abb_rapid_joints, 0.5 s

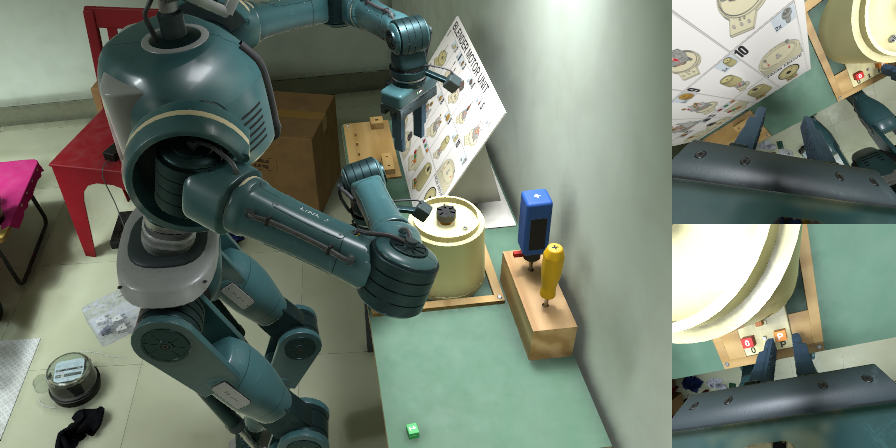R joints 76 36 -104 128 -123 81 -82, 327 -101 851, 17 0 -99, -1 -100 0, 23. L joints 80 38 -77 114 85 -99 28, 404 126 979, 0 0 -100, -72 -69 0, 50. Torso joints 409. Base. Camera 217 -1039 1734, 2 78 -63, 99 -8 -7
T_ROB_R: MoveAbsJ [76.3,35.8,-104.4,128.1,-122.6,81.0,-81.8], vmax, fine, tool0;
T_ROB_R: g_MoveTo 23.3;
T_ROB_L: MoveAbsJ [79.8,38.4,-77.5,113.7,84.9,-98.7,27.8], vmax, fine, tool0;
T_ROB_L: g_MoveTo 49.8;
Set_torso [409.1];
Set_base [0.0,0.0,0.0];

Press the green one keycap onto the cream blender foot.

T_ROB_R: MoveAbsJ [78.9,57.4,-107.3,137.6,-126.1,76.0,-94.5], vmax, fine, tool0;
T_ROB_R: g_MoveTo 34.3;
Set_base [0.0,-0.1,0.0];
